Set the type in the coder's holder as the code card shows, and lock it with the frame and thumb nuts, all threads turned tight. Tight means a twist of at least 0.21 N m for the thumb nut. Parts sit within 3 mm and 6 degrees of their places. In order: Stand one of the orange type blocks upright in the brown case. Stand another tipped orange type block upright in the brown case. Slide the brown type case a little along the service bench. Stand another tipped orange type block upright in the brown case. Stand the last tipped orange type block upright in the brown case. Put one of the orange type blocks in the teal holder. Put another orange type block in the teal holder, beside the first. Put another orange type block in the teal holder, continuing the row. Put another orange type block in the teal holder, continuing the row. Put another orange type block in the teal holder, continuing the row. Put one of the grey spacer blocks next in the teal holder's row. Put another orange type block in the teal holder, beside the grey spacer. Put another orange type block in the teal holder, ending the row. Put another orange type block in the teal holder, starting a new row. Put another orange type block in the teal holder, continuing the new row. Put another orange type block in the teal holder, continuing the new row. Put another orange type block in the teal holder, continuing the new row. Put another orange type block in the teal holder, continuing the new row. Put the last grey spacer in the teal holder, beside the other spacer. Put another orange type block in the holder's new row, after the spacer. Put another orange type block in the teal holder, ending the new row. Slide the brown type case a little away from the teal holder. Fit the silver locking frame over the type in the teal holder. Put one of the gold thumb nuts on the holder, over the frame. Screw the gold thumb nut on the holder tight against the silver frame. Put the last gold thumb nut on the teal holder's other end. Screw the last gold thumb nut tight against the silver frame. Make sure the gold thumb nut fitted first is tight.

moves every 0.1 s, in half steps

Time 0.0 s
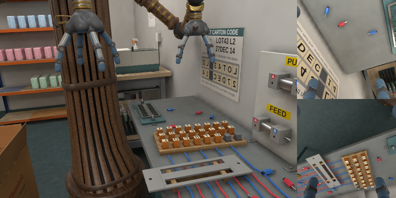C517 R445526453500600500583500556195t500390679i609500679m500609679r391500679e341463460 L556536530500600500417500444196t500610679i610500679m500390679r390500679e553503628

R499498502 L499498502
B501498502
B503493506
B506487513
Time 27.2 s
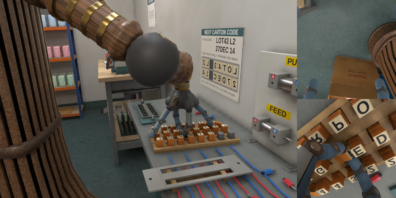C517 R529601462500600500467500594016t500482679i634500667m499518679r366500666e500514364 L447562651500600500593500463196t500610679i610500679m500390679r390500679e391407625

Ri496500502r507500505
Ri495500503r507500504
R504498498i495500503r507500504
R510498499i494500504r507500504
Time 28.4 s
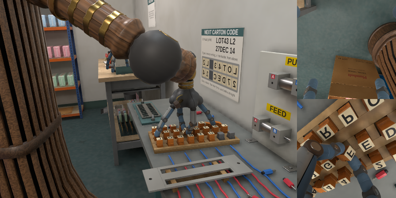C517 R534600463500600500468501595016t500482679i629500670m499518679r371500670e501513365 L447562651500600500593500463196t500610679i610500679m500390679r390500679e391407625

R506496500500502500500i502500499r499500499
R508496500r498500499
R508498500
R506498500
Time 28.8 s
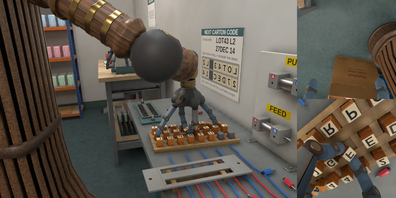C517 R536600463500600499469501595016t500482679i631500669m499518679r369500669e502513366 L447562651500600500593500463196t500610679i610500679m500390679r390500679e391407625

R506498500
R506498500500502500500
R498494498
R490492496
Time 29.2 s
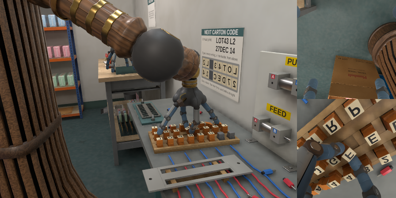C517 R537599463500600499470501595016t500482679i631500669m500518679r369500669e502513367 L447562651500600500593500463196t500610679i610500679m500390679r390500679e391407625

R484492495
R482496497
R486498497
hold
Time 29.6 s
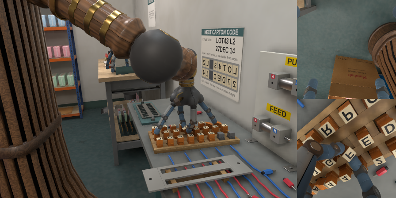C517 R534598463500600499470501595016t500482679i631500669m499518679r369500669e501513365 L446562651500600500593500463196t500610679i610500679m500390679r390500679e391407625

hold
hold
hold
R496500498504502504500
R492500496505506510500
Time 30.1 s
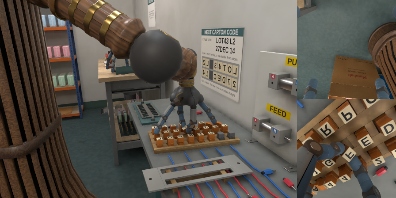C517 R534598463499600500470499595016t500482679i631500669m499518679r369500669e501514365 L447562651500600500593500463196t500610679i610500679m500390679r390500679e391407625

R492502496503506510500i501500499m499494497
R494506496502504506500e502500502
R494506496502502504500
R494504496t500503499m499496498
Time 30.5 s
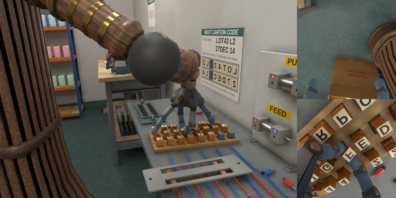C517 R532600463493600502474496596016t500482679i631500669m499518679r369500669e500514364 L447562651500600500593500463196t500610679i610500679m500390679r390500679e391407625

R494502498500500500500t500501499m500499499
Rt500499500i499500501m500501500
Rt500499500m501501500
Rt500498500m501502500
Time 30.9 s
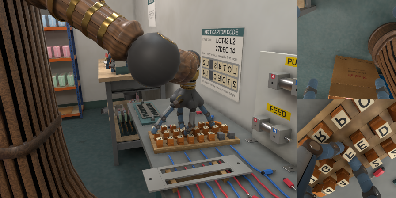C517 R532600462493600502474496596019t500481680i631500669m499519679r369500669e500515364 L447562651500600500593500463196t500610679i610500679m500390679r390500679e391407625

Rt500498500m500502500
Rt500496500i503500498m500504500r497500498
Ri509500494r492500494
Ri511500491m501502500r489500492
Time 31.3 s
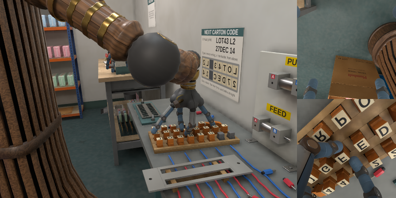C517 R532600463493600502474496596026t500477680i635500667m499522679r366500667e500515364 L447562651500600500593500463196t500610679i610500679m500390679r390500679e391407625

Ri510500492r490500492
Rt500500499r493500494
hold
Ri505500496r495500496
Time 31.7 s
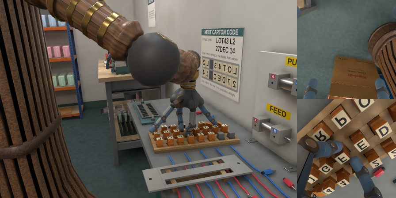C517 R532600462493600502474496596027t500476679i642500661m500523679r358500661e500515364 L447562651500600500593500463196t500610679i610500679m500390679r390500679e391407625

Ri505500496
R498496498i503500497r497500497
R498486498498500496500
R500474498498502492500i502500498
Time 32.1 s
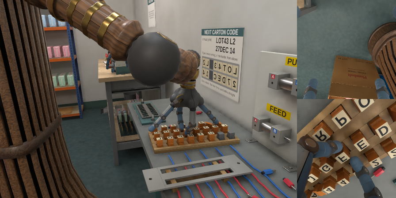C517 R532599462494600502474497596027t500476679i644500660m500523679r354500658e500514364 L447562651500600500593500463196t500610679i610500679m500390679r390500679e391407625

R508470500499508490500
R520472503496518492500
R534482504498528496500
R544494506500534498500
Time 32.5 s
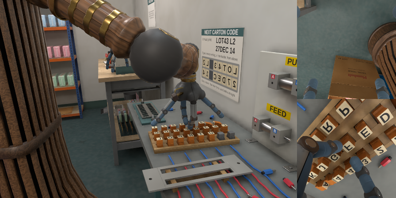C517 R537593463500600500487500599027t500476679i644500659m500523679r354500658e501513365 L446562651500600500593500463196t500610679i610500679m500390679r390500679e391407625

R538500506500532500500
R528500503500524500500
R516498499500514498500
hold
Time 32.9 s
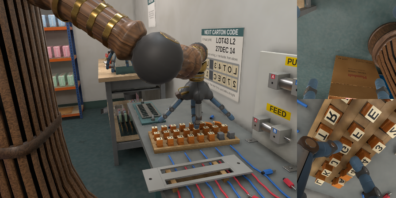C517 R544594464500600500505500600027t500476679i644500659m500523679r354500658e502514369 L447562651500600500593500463196t500610679i610500679m500390679r390500679e391407625

hold
hold
hold
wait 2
R500498500
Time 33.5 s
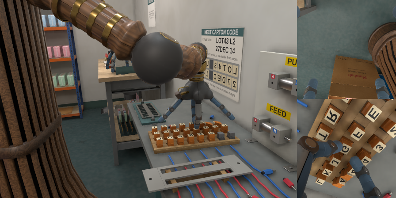C517 R544594464500600500505500600027t500476679i644500659m500523679r354500658e502514369 L447562651500600500593500463196t500610679i610500679m500390679r390500679e391407625

hold
hold
hold
R508494498500518500500t500505500i502500498m500494499
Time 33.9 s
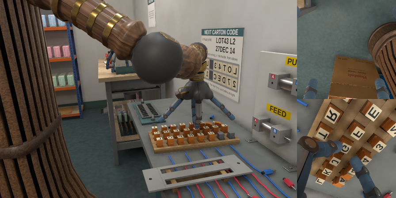C517 R544593464500600500507500600027t500476679i644500659m500523679r354500658e502514369 L447562651500600500593500463196t500610679i610500679m500390679r390500679e391407625

R520488501500538500500t500511500e505502516
R534484506500558500500m500494500e507504524
R548484508500574498500t500505500m500495500e504510534
R557488515500582496500t500502500m500495500e506514544
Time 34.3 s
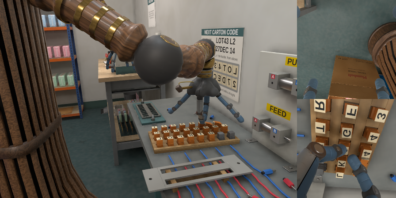C517 R553590466500600500553500585009t500487679i644500660m500516679r354500658e503516373 L447562651500600500593500463196t500610679i610500679m500390679r390500679e391407625

R565492521502584494500t500503499i501500499m500496498r501500501e509512553
R567498525502584492500t500501500i502500498m500498500r499500500e509510557
R569498524503582490500i504500497e511504559
R571500522504576490500e513500557
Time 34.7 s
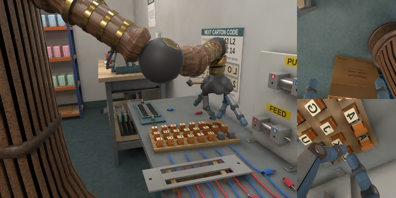C517 R569590472504600500593496536006t500488679i645500659m500513679r354500657e505518385 L447562651500600500593500463196t500610679i610500679m500390679r390500679e391407625

R573500520504566490500t500499500i502500498e515494557
R569502516504546490500e517488551
R566504511503528490500
R554510507503518490500
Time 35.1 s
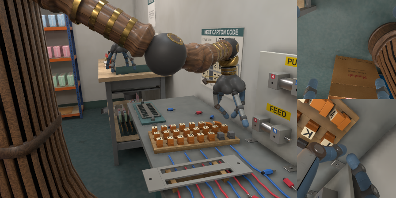C517 R584591476509600500600491504006t500487679i646500658m500513679r355500658e508515396 L447562651500600500593500463196t500610679i610500679m500390679r390500679e391407625

R542518504502512492500
R524530501
R508536498500500496500
R498534498
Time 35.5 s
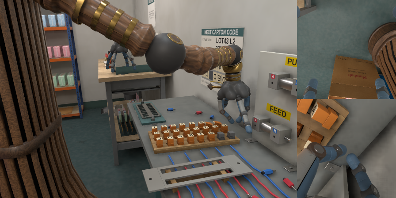C517 R589599476511599499599489499006t500487679i646500658m500513679r355500658e508516402 L447562651500600500593500463196t500610679i610500679m500390679r390500679e390407624

R496530498
R498526498
R498524498
R498522498
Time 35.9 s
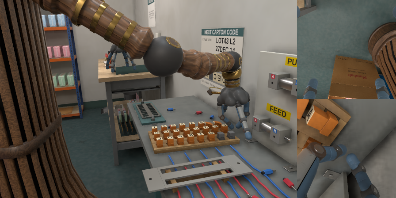C517 R589605476512599500599488500006t500487679i646500658m500513679r355500658e507518404 L447562651500600500593500463196t500610679i610500679m500390679r390500679e390407624

R496520498e500500508
R490510499e500500502
R484500499e496504496
R480498499e494506496
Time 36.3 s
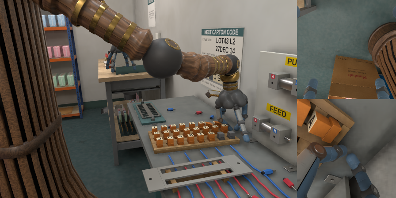C517 R587607476512599500599488500004t500490677i646500658m500513679r355500658e506519403 L447562651500600500593500463196t500610679i610500679m500390679r390500679e390407624

R478498499
R478500499
R476502499t500493504
R474502501t500490506
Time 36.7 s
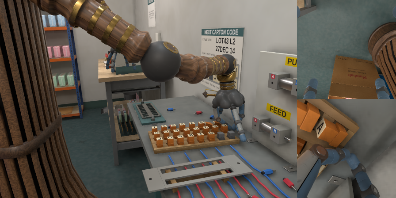C517 R584606476513599500599487500000t500497673i646500658m500513679r355500658e505520400 L447562651500600500593500463196t500610679i610500679m500390679r390500679e390407625

R472504501t500487508
R472506501t500484509
R472506501t500482509
R470506500t500480510
